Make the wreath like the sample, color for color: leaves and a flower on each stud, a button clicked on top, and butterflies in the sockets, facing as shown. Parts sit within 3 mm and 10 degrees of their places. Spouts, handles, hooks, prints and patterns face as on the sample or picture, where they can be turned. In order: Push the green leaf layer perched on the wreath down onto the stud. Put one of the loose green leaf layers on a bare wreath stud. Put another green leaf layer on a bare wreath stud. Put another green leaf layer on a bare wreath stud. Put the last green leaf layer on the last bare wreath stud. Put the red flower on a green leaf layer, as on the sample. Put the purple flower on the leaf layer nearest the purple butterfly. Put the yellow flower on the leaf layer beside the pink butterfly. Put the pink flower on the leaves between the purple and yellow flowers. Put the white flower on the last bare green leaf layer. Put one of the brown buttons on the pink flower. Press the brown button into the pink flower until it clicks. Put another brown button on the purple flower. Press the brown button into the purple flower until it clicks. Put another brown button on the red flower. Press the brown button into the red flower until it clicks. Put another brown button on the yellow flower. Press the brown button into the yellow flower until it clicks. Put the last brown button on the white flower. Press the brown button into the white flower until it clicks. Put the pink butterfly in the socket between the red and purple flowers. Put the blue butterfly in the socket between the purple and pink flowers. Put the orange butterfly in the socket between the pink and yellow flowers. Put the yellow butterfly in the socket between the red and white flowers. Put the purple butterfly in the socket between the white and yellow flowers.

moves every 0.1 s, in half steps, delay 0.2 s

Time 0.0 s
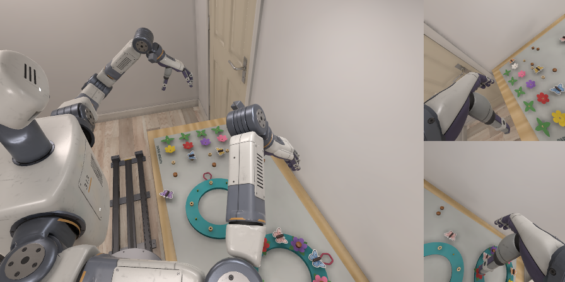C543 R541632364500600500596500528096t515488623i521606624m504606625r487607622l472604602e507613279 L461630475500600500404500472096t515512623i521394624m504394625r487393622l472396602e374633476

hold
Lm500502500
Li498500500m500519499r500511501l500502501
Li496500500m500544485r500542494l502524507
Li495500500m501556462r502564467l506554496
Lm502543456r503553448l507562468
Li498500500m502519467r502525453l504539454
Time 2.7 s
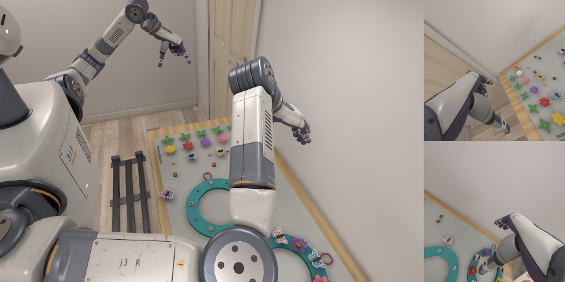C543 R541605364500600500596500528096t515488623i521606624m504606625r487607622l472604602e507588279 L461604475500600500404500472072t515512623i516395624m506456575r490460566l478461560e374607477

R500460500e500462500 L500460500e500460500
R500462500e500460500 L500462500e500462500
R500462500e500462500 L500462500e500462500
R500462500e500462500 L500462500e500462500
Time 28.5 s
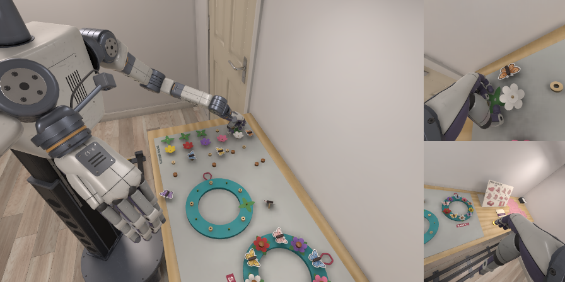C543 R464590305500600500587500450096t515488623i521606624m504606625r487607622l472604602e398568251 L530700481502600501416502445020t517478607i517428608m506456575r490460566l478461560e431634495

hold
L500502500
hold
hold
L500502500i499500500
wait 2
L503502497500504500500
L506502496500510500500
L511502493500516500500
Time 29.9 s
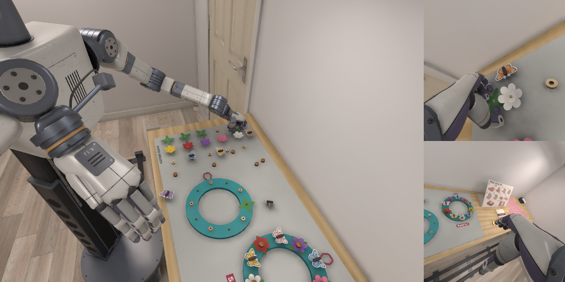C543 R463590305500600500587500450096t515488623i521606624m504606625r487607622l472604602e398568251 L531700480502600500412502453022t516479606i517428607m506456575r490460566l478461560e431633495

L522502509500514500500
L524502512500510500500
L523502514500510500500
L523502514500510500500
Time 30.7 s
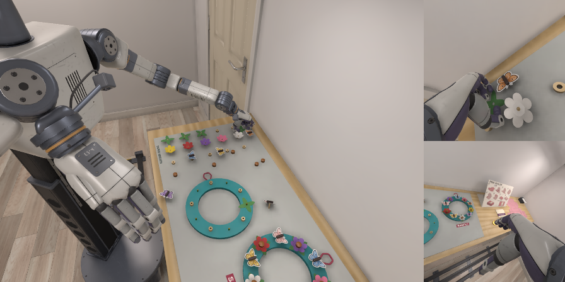C543 R463590305500600500587500450096t515488623i521606624m504606625r487607622l472604602e398568251 L539700483501600500404501471022t517479606i517428607m506456575r490460566l478461560e438629496

hold
L499502504501486498500t500499500i500501500m500500499r500500499l501500499e499504496
L499502508500472500500
L498502512500458500500m500500498
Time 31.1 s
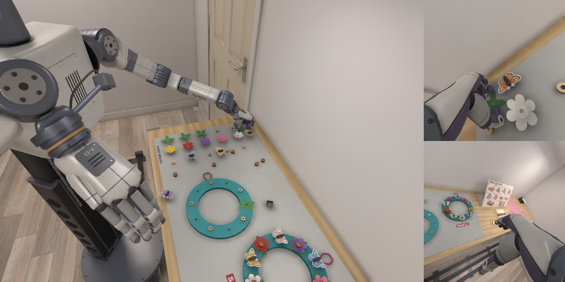C543 R463590305500600500587500450096t515488623i521606624m504606625r487607622l472604602e398568251 L540700484501600500404501472021t516479606i517428607m506456575r490460566l478461560e438629496

L498502512500452500500r500500499l500499499
L498502512500456500500
L501502511500464500500
L502502507500478500500t500499500
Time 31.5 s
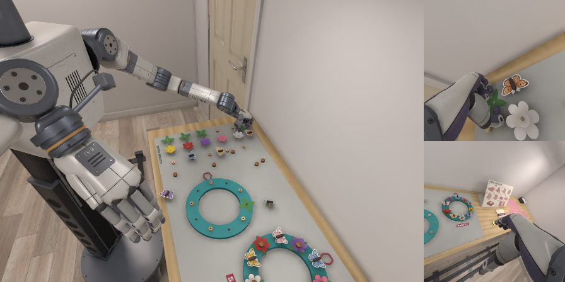C543 R463590305500600500587500450096t515488623i521606624m504606625r487607622l472604602e398568251 L539700486501600500414501449020t517478606i517429607m506456573r490460565l479461559e439632492

hold
hold
L499502502502492501500i500501500
L497502503500488500500t500499500m500500499r500499499l500500499
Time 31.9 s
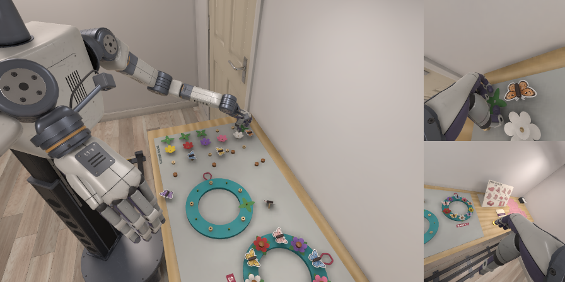C543 R464590305500600500587500450096t515488623i521606624m504606625r487607622l472604602e398568251 L539700487501600500424501435020t516478606i517429607m506456573r490460565l479460558e440635489

L499502502499490502500
L499502502t500498500
L500500500500498500500m500500499r500500499
hold
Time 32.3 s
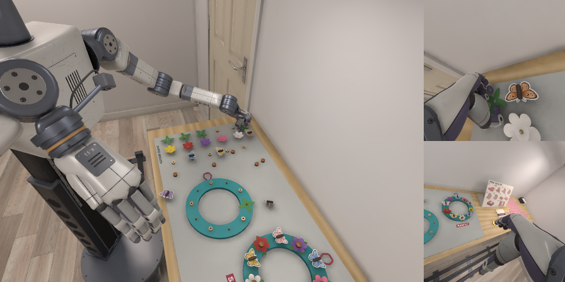C543 R464590305500600500587500450096t515488623i521606624m504606625r487607622l472604602e398568251 L539700488501600500428501431019t516477606i517430607m506456572r490459564l479460558e440635488

Li500501500
hold
hold
L499502502500496500500t500499500i500501500l500500499
L499502502499494502500t501499500m500500499r500500499
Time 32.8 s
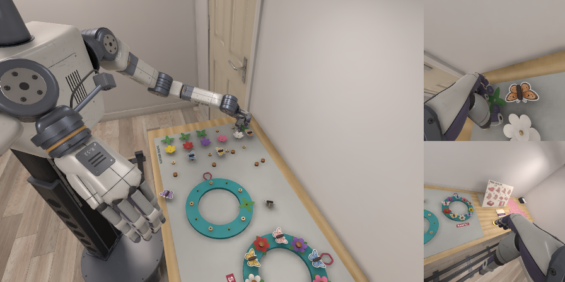C543 R464590305500600500587500450096t515488623i521606624m504606625r487607622l472604602e398568251 L539700488501600500428501430016t516475606i517431607m506456571r490459563l479460557e440635488

hold
Lt500499500i500501500
Lt500499500
hold
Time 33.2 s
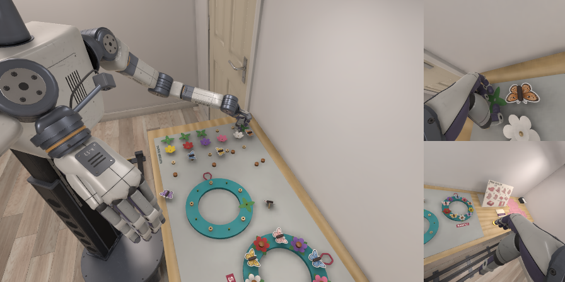C543 R464590305500600500587500450096t515488623i521606624m504606625r487607622l472604602e398568251 L539700488500600500430500429015t517475606i517432607m506456570r490459563l478460557e441636487

L499500502500496500500t500499500
L499500502500492500500i500501500
Lt500499500
hold
Lt500499500i500501500
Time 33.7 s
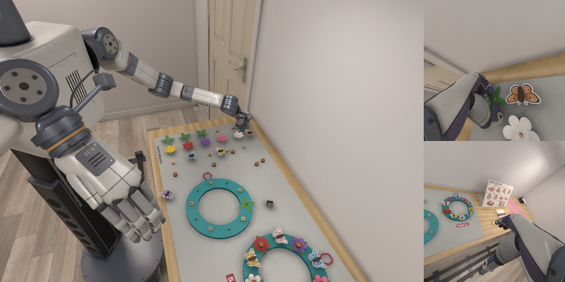C543 R464590305500600500587500450096t515488623i521606624m504606625r487607622l472604602e398568251 L539700488500600500432500426014t517473606i517433607m506456570r490460562l478460556e441636487

hold
hold
Lt500499500
Li500501500
hold
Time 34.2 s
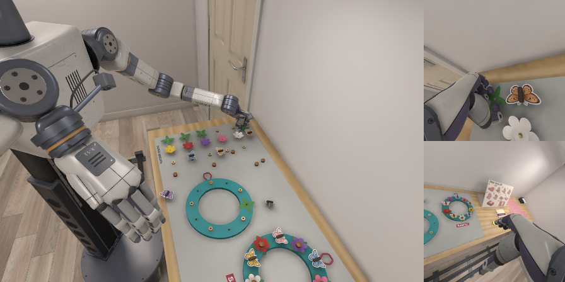C543 R464590305500600500587500450096t515488623i521606624m504606625r487607622l472604602e398568251 L539700488500600500433500426012t517473606i517434607m506456570r490460562l478460556e441636486

hold
L500500500t500499500
L500498500
L500496500
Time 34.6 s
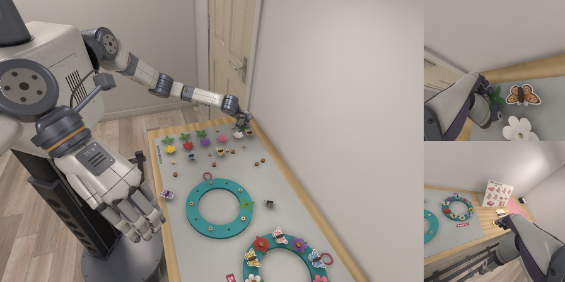C543 R464590305500600500587500450096t515488623i521606624m504606625r487607622l472604602e398568251 L539700488500600500433500426012t517472606i517434607m506456570r490460562l478460556e441636486

L500494500
L500490500
L500488500i500500501m500500504r500500502l501501503
L500490500
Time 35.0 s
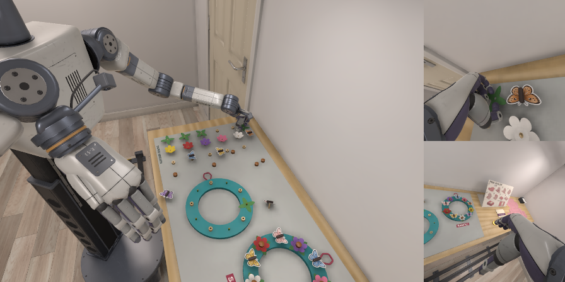C543 R464590305500600500587500450096t515488623i521606624m504606625r487607622l472604602e398568251 L539699488500600500433500426011t517471606i518435607m506456570r490460562l478460556e441636487

Ll500500502
Lr500500502l500500501
hold
L502502501500502500500
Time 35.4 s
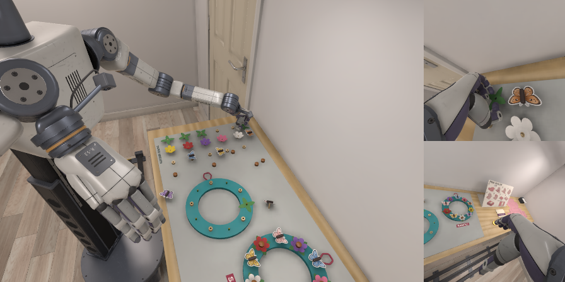C543 R464590305500600500587500450096t515488623i521606624m504606625r487607622l472604602e398568251 L539698488500600500433500426010t517471606i518434608m506457574r490460565l479461559e441635487

L505504504500504500500
L508508507500508500500
L510508509500510500500
L511506510
L513504511
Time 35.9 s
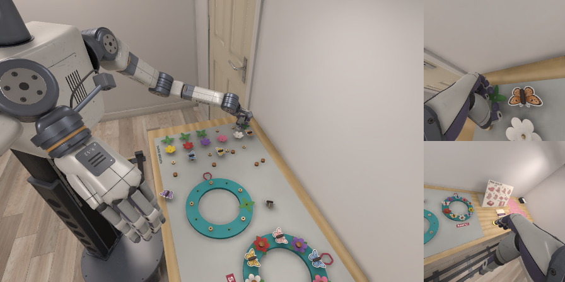C543 R464590305500600500587500450096t515488623i521606624m504606625r487607622l472604602e398568251 L540698489500600500431500428010t517471606i518434608m506457574r490460566l479461560e441635487

L512502508
L508502507
L504500506
hold
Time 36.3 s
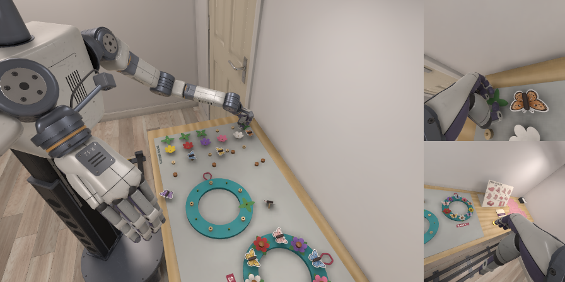C543 R464590305500600500587500450096t515488623i521606624m504606625r487607622l472604602e398568251 L542699491500600500429500430010t517471606i518434608m506457574r490460566l479461560e443634487

hold
L500500500
hold
L498500499500496500500t500507501i499494500
L495500496501486498500
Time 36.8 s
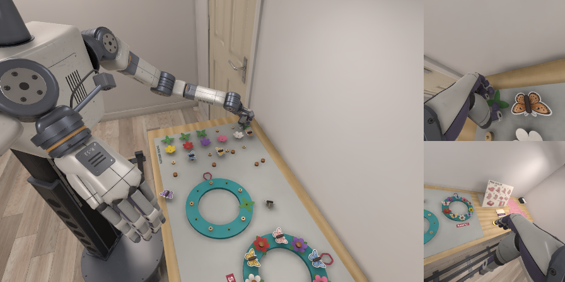C543 R464590305500600500587500450096t515488623i521606624m504606625r487607622l472604602e398568251 L543699491500600500429500430010t517471606i518434608m506457574r490460566l479461560e444634487

L490500493503476499500t500506500
L488500492503470499500
L491500495503472499500
L495504496
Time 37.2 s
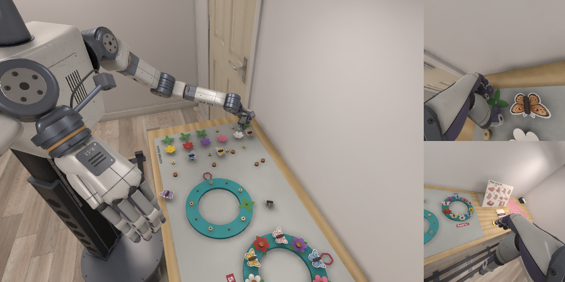C543 R464590305500600500587500450096t515488623i521606624m504606625r487607622l472604602e398568251 L542699491501600501435501424020t517477607i517429608m506456574r490460566l479461560e444636485

L498506499
L501504504
L504502508
L508502515
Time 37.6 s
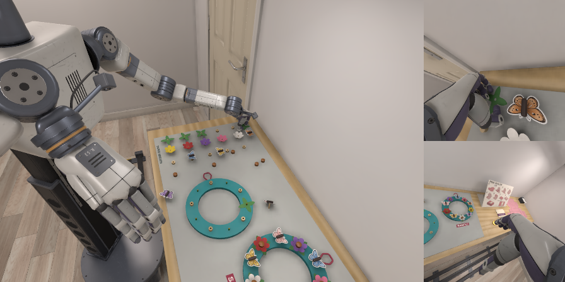C543 R464590305500600500587500450096t515488623i521606624m504606625r487607622l472604602e398568251 L540700490501600502445502417020t517478606i517428608m506456574r490460566l479461560e444637482

L511502518
L511502518i500499500
L509502518
L508502515
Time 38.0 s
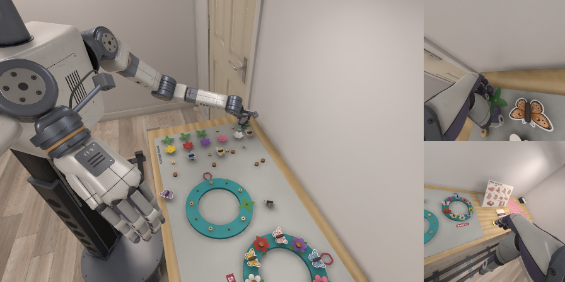C543 R463590305500600500587500450096t515488623i521606624m504606625r487607622l472604602e398568251 L542700492501600502444502417020t517478606i517429608m506456574r490460566l479461560e445636482

L506502513t499500500
hold
hold
hold
